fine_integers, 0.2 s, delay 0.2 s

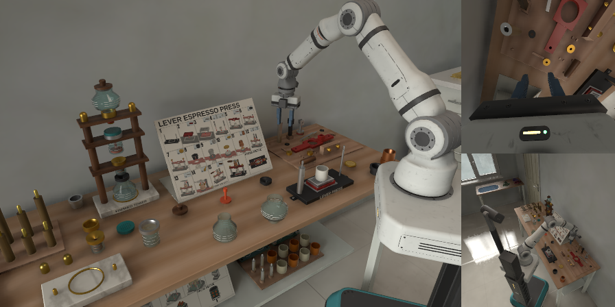R 527 -379 149, -1 1 -100, -99 16 1, 40. Base. Camera 308 952 717, 29 -83 -47, -95 -32 -2
52662,-37914,14867,20398,-23877,-163,4019,0,0,0

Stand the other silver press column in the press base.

56081,-46613,13951,20388,-23875,-69,4019,-1,0,1
